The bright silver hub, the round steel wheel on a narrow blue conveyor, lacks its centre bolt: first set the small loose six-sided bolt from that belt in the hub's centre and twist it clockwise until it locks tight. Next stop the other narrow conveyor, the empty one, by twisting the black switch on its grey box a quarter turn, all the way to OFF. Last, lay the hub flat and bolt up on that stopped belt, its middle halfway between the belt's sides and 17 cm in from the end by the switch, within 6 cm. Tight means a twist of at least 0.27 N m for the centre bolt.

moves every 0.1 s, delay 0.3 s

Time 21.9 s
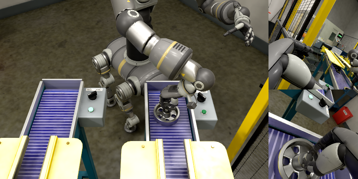C548 R530681389500600499409500540005t516526605i515550606m506538553r491536547l481536543e495617429 L605652459425519436442528576080t513510603i518411604m503411605r489410602l476412586e603679575

hold
Rt501500500i500501500
R500500500500498500500i500502500
R500500500500489500500t501497499i500505500
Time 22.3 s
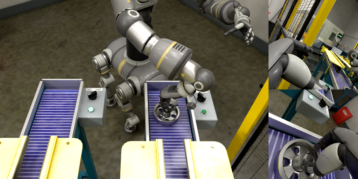C548 R530681389500600500409500540009t515523605i514551606m506538553r491536547l481536543e496617429 L605652459425519436442528576080t513510603i518411604m503411605r489410602l476412586e603679575

R500500500500477500500t500495499i500509500m500499504r500499504l501498502
R500500499500463500500t498494499i499507500m500499506r500499503l501497503
R500500500500452500500t498498500m500499506r500498506l500499503e475485496
R500500500500447500500t498501500i499501500m500500505r500500503l500499502
